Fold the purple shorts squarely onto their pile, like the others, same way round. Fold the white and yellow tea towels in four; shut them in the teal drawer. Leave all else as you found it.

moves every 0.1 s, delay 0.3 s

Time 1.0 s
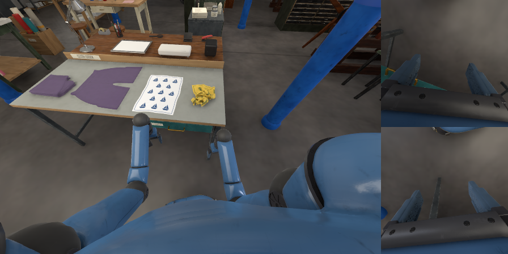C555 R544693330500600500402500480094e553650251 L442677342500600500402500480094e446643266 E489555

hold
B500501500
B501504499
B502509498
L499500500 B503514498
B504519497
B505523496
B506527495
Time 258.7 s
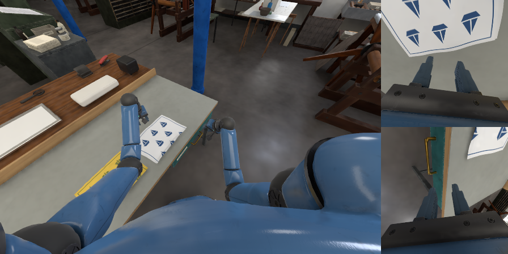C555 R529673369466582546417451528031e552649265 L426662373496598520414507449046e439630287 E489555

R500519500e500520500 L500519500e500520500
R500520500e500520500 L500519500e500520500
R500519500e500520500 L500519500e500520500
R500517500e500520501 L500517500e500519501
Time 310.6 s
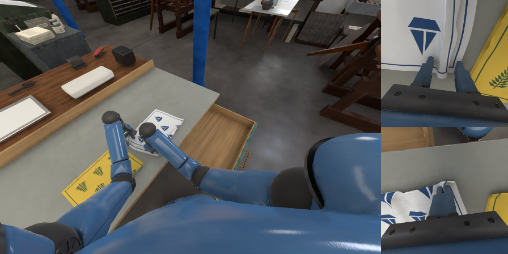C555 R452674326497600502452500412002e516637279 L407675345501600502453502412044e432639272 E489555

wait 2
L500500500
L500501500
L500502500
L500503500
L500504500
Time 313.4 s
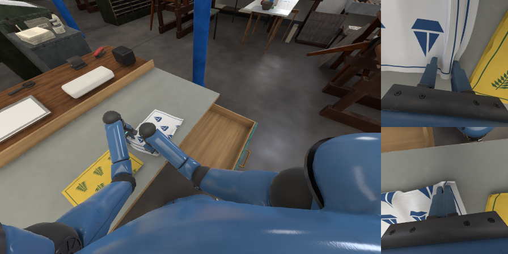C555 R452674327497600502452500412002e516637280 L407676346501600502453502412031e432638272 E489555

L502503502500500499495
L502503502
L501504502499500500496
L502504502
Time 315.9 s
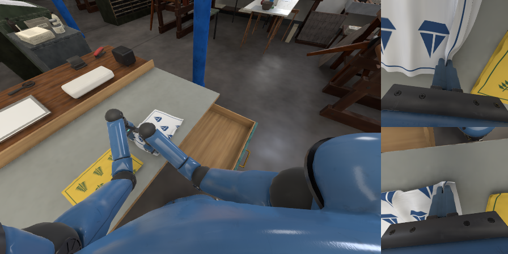C555 R452673327498600503452501412002e516637279 L409676349502600504454504411003e433637274 E489555

R502489503507499497500 L503486502506500496500
R502488504507500497500 L503486503506500497500
R503487505508500498500 L503486504506500497500
R503487506508500498500 L503485506506500496500
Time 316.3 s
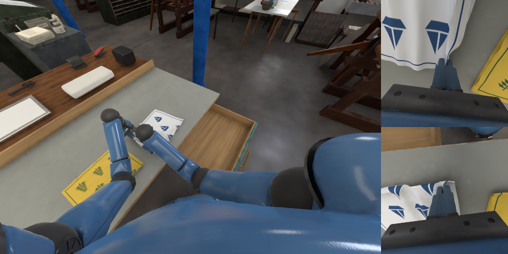C555 R453670328501599513453512413002e515637278 L410670351506599511454513412003e432638273 E489555

R504486507508500497500 L503485507506500496500
R504485508508499497500 L504485507507500497500
R504487507506499498500 L504488506506500498500
R503489506505500498500 L503491505504500498500
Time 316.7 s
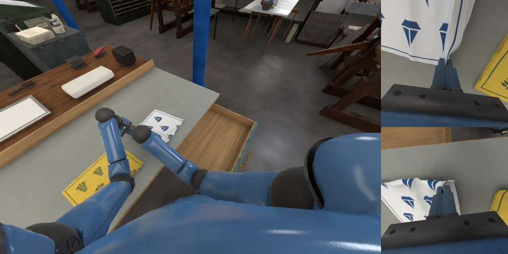C555 R454665330505597522453522414002e514637276 L411665352510598519455522413003e431638272 E489555

R502492505504500498500 L502494505503500498500
R501495503502500499500 L501496503
hold
hold
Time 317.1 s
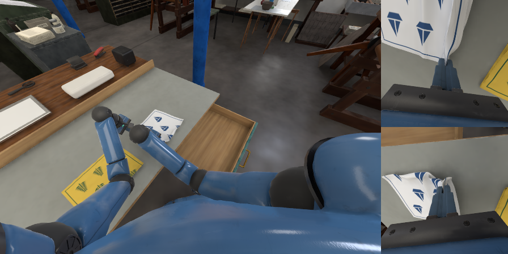C555 R456659333508594532455532417002e513637276 L412660355514595527456530416003e431638272 E489555

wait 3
R501499501501500500500 L500499501501500499500
R501497502502499500500 L501497502502500499500
R502495504504499499500 L502494504504500499500
R503493506505499498500 L503492506505499498500
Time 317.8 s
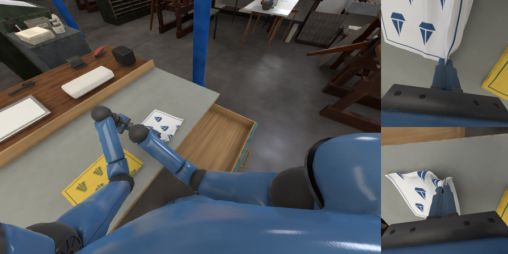C555 R456658334509594534455534417002e513637276 L413659356515595528456532416003e431638272 E489555

R505490508507498497500 L504489508507499496500
R506487510508497497500 L505487509508499496500
R506486510509497497500 L505486508509498496500
R506486509509498497500 L506485509509498496500
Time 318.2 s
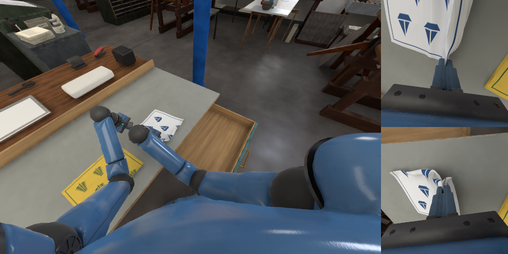C555 R457656335509592538456538418002e513637276 L413657357516593532457536417003e430638272 E489555

R506485509509498497500 L506484508509499496500
R507485509509497497500 L506483506509499496500
R507485508509497497500 L505484505509498495500
R507484507509498497500 L505484504509498495500
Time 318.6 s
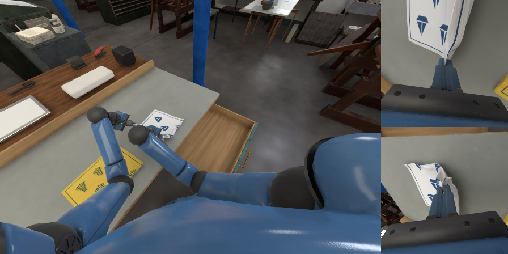C555 R459651339511586549462549422002e514638275 L415651361521587544462548421003e430639270 E489555

R507483507508498497500 L505483503509498496500
R507483507508497497500 L505483501508498497500
R508483507507496498500 L505482500506497497500
R508482506506496498500 L505481500505496498500
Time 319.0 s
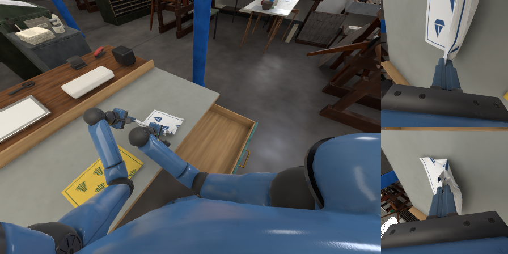C555 R463643343513578562468562429002e515638273 L418643364526578557468563429003e430640268 E489555

R508481506506497498500 L506481499506497498500
R508480505505497498500 L506481498506497498500
R508479505505496498500 L506479498505496498500
R509479505506496498500 L506478498505496498500
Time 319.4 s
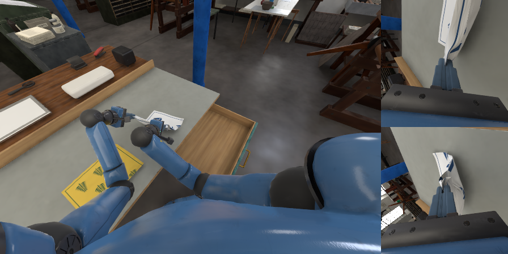C555 R466635347512570570474570434002e516639273 L420635364526571566474571434003e431641267 E489555

R510480504506496498500 L507479498505496498500
R510480503505496498500 L508480497505496498500
R510480503505497498500 L508481497506496498500
R510480502505497498500 L508481497506496499500
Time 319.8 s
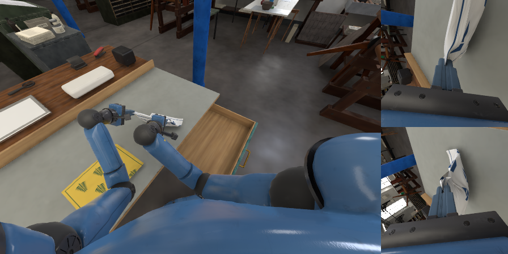C555 R470626349510564576479576439002e517640273 L423626363524564573480576439003e432641266 E489555

R510482501505496499500 L509482496504496499500
R510483501504496499500 L509483495503496499500
R511484500502496499500 L510484495502496499500
R512485499501496499500 L511485494501496499500
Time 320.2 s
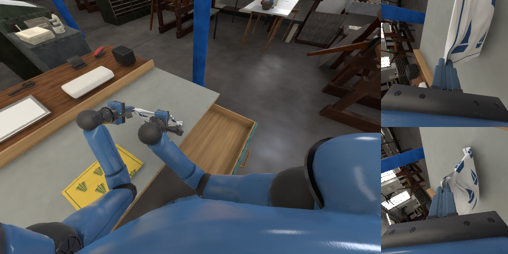C555 R473619350507558581484581443002e518640273 L426619362521558578485581444003e434642265 E489555

R513485499501497499500 L512485492501496500500
R514486499501497499500 L512485491501495500500
R515486498501496499500 L513486490501495500500
R516486498501496499500 L514487489501496500500
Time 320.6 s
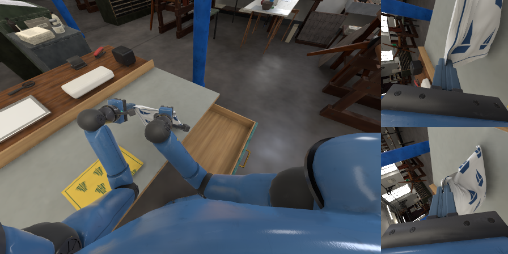C555 R478611350503555584489583446002e520641273 L430611360517555582489583446003e436642266 E489555

R516487498501496500500 L515487488501496500500
R516487497501496500500 L515487488501495500500
R514490497500497499500 L513489490501496500500
R511492497500498499500 L511492492501497499500
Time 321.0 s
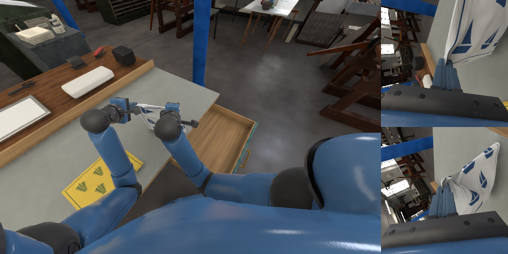C555 R485604350498553585494584447002e521641275 L437604355510554584493584447003e439642267 E489555

R507495498 L507495495
R504496499501499500500 L504497497500499500500
hold
hold
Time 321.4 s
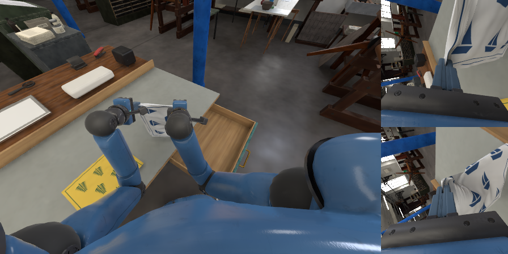C555 R491600348494553585497585447002e522641277 L442600351505552585497585448003e443642268 E489555

hold
hold
hold
hold
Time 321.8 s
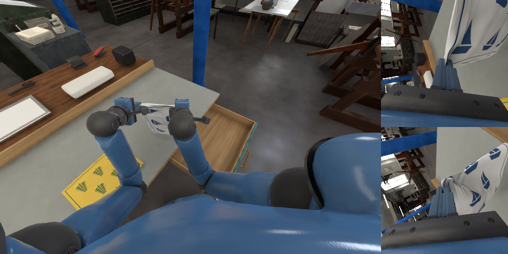C555 R493599348493552585497585447002e522641277 L444599350505552585497585448003e444641268 E489555

hold
hold
hold
hold
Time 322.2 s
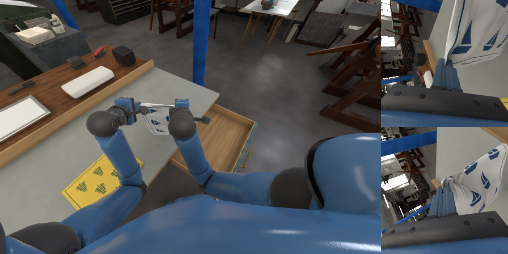C555 R492599348493552585497585447002e522641277 L444599350505552585497585448003e444641268 E489555

hold
hold
hold
hold
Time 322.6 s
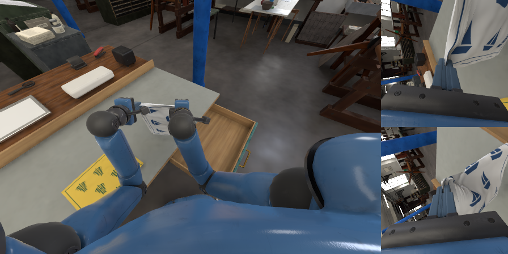C555 R492599348493552585497585447002e522641277 L444599350505552585497585448003e444641268 E489555

hold
hold
hold
hold
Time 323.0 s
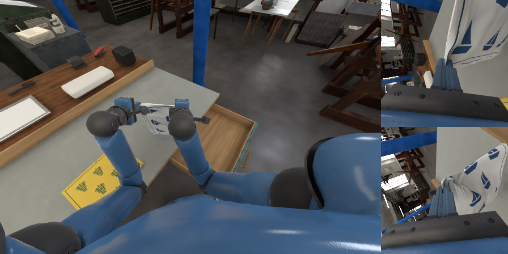C555 R492599348493552585497585447002e522641277 L444599350505552585497585448003e444641268 E489555

hold
hold
hold
hold
hold
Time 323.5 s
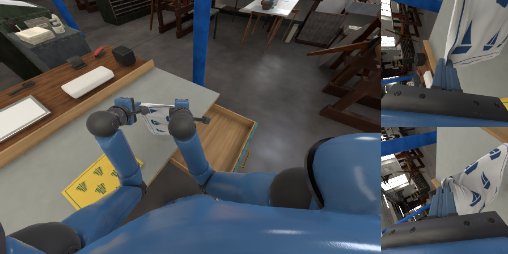C555 R492599348493552585497585447002e522641277 L444599350505552585497585448003e444641268 E489555

B501499494
B502498482
B504497468
B505496455
B507495444
B508494437
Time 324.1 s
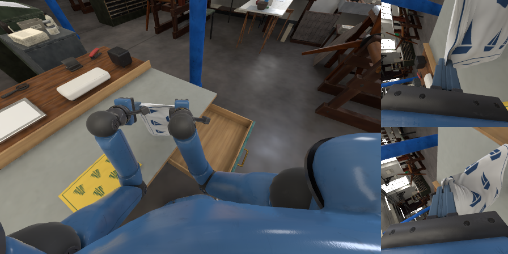C555 R493599348493552585497585448002e522641277 L444599350505552585498585448003e443641268 E489555

R501500500 B508493431
B508493429
B508493430
B507494434
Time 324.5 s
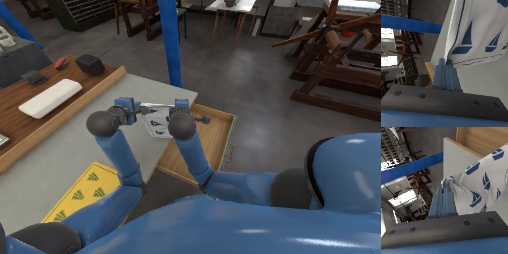C555 R493599348493552585497585447002e521641277 L444599350505552585498585448003e442641266 E489555

B507494440
B506495450
B505496462
B503498475
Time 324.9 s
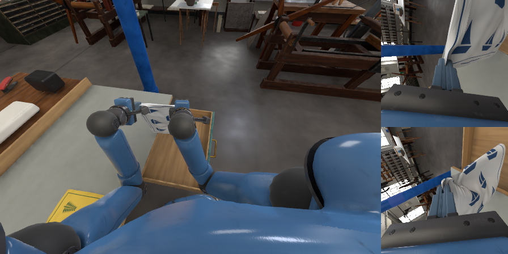C556 R492599348493552585497585447002e521641276 L444599350505553585498585448003e442641266 E489555

B501500489
hold
hold
hold
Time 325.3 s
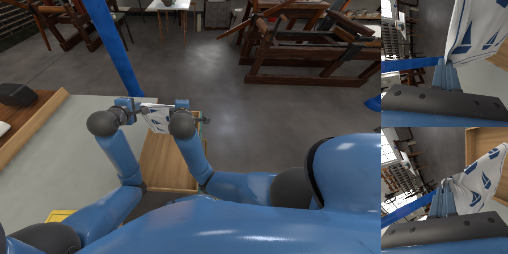C556 R492599348493552585497585447002e522641276 L443599350504553585498585448003e443641268 E489555

hold
hold
hold
hold
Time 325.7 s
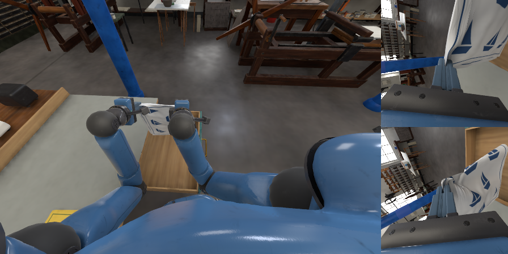C555 R493599348493552585498585448002e523641277 L444599350505552585498585448003e444641269 E489555

hold
hold
hold
hold
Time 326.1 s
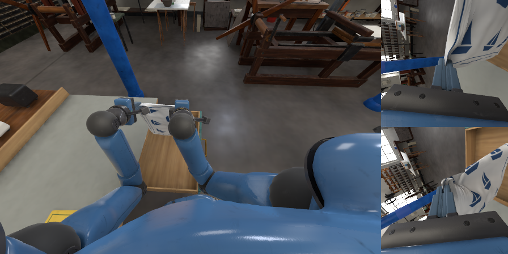C555 R493599348493552585497585447002e523641277 L444599350505552585498585448003e444641268 E489555

hold
hold
hold
hold
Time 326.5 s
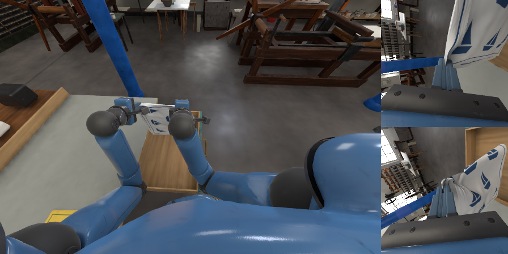C555 R493599348493552585497585447002e522641277 L444599350505552585498585448003e444641268 E489555

hold
hold
hold
hold
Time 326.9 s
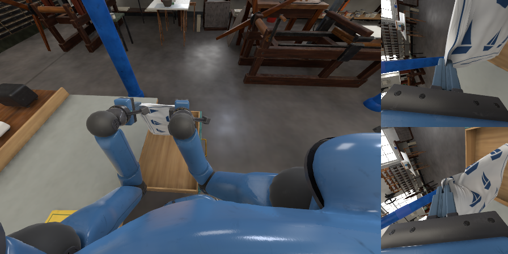C555 R493599348493552585497585447002e523641277 L444599350505552585498585448003e444641268 E489555

hold
hold
hold
hold
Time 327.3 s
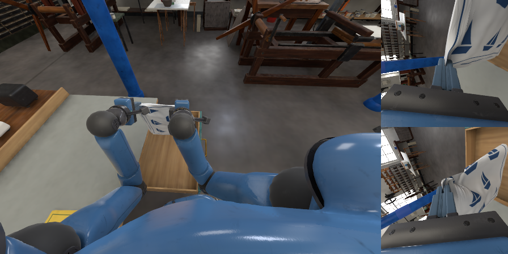C555 R493599348493552585497585447002e523641277 L444599350505552585498585448003e444641268 E489555

hold
hold
hold
R500501499 L500501499
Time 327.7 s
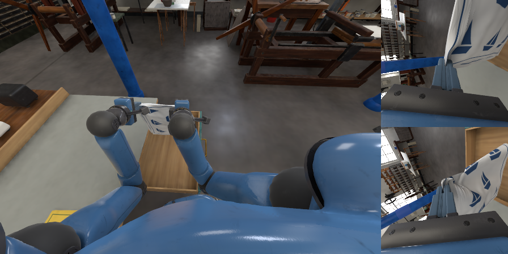C555 R493599348493552585497585447002e523641277 L444599350505552585498585448003e444641268 E489555

R500504497 L501503498
R501507495499500500500 L501507496499500500500
R502510494498501500500 L501511494498500500500
R501514494497501500500 L502514494498500500500
R501517493497501500500 L502517494497500501500
R501518494497501499500 L501519495497500501500
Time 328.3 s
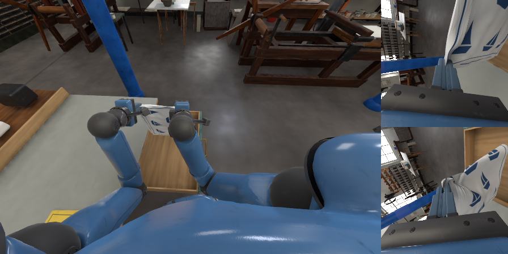C555 R493601347493553585497585447002e524642275 L444601349505553585498585447003e444642266 E489555

R501518495497501499500 L501519496497500500500
R501518496497500500500 L501518496497500500500
R501518497497500500500 L501518497497500501500
R500518498497501500500 L501517498497500501500
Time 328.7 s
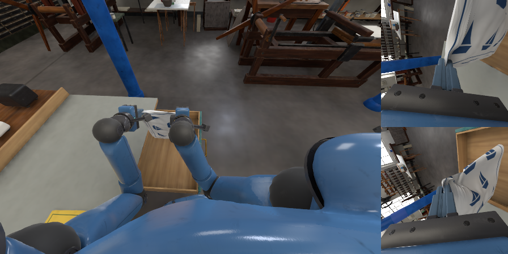C555 R493608344495557582497582443002e528644271 L444608347504556582497583444003e445645260 E489555

R500518499497501500500 L500517499497500500500
R500517499497501500500 L500518499497500500500
R501517499497501500500 L500517500497500500500
R501518501497500499500 L500517501497500500500
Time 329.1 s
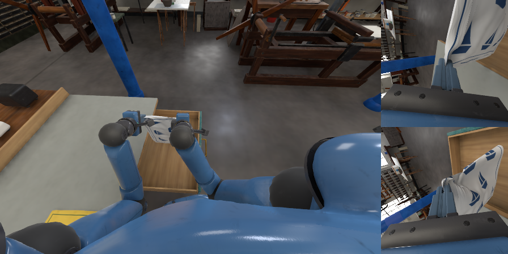C555 R493616343496560580497580440002e532646268 L445616346504560580497580440003e445647254 E489555

R501517504497500500500 L500517504497500501500
R501517507497501500500 L501517507497500501500
R501517509496501500500 L501517509497500500500
R501515510497501499500 L501516509497500500500
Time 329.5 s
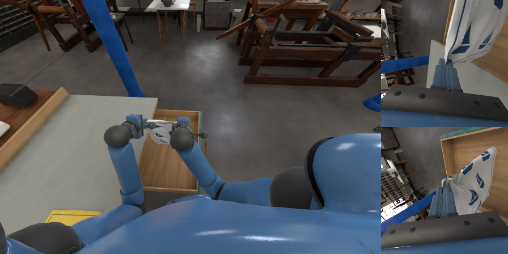C555 R494624343497564577497577436002e536647265 L445624346504564577497577436003e446648249 E489555

R500513510497500499500 L501514510497500500500
R501512510 L501512511497500500500
R501511512498501500500 L501510512
R501511514498501500500 L501510514499501500500
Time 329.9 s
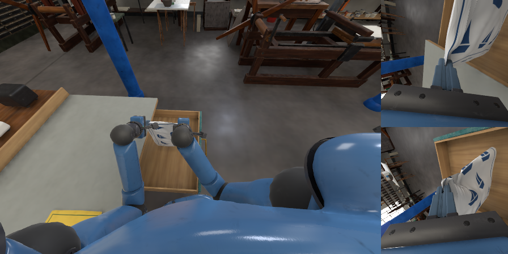C555 R494631346498567574496574433002e538647265 L445631349503567574497574433003e446648249 E489555

R501510515498501500500 L501510515498501500500
R501509515498501499500 L501509515498500500500
R501509516 L501508516498500500500
R500509516499500500500 L501509516498500500500
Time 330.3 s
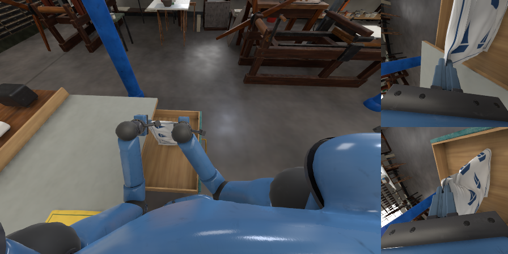C555 R494637352499570571496571430002e538647267 L445637355504570572496572430003e446647252 E489555

R501509515498500500500 L501509515
R501509514498501499500 L500510514499500501500
R501509514498501499500 L500510515498500501500
R500510514498500500500 L501510515498500500500
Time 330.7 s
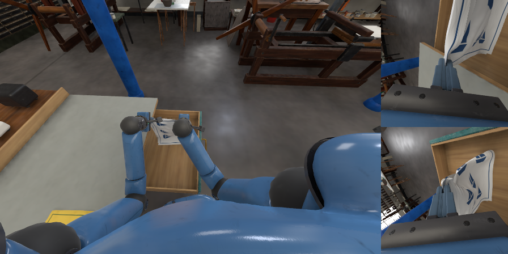C555 R494641360501572569496569428002e537646270 L446641362504572569496569428003e446646257 E489555

R501511514498500500500 L501510514498500500500
R501510514 L501510513498500500500
R501510514499500500500 L500510513
R501511513498500500500 L500510514499500500500
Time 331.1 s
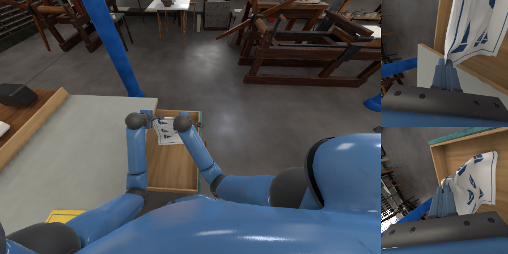C555 R495646366502574567496567426002e536645274 L446646369503574567496567426003e446644261 E489555

R500511513498500500500 L501511513498500500500
R500511514498501500500 L501511513498500500500
R501511514498501500500 L501511514498500500500
R501510513498500500500 L501511514498500500500
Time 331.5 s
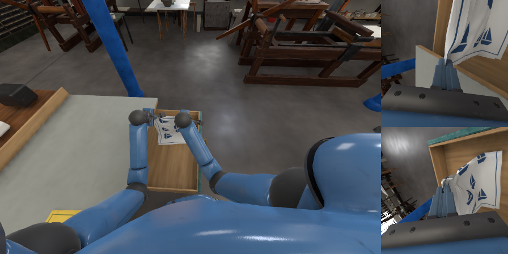C555 R495651372502576565496565424002e535644277 L446651375503576565496566425003e446643266 E489555

R501510512 L501510513
R501509510499500500500 L501509510499500501500
R500507508499500500500 L500507508499500501500
R500504506 L500504505499500500500
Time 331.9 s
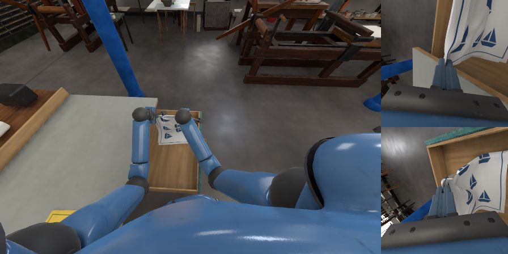C555 R495656379503578563496563422002e534643281 L447656382504578563496563422003e446640270 E489555

R501503503 L500502503
R501501501
L500500500
hold
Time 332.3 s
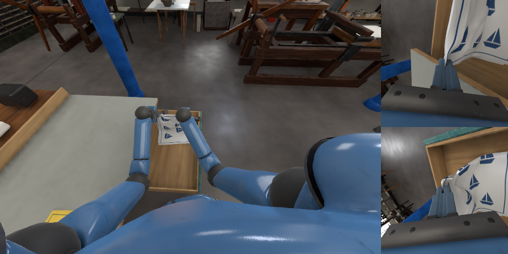C555 R496659383503579562496562421002e533642283 L447659385503579562496562421003e446639273 E489555

hold
hold
hold
R499500500
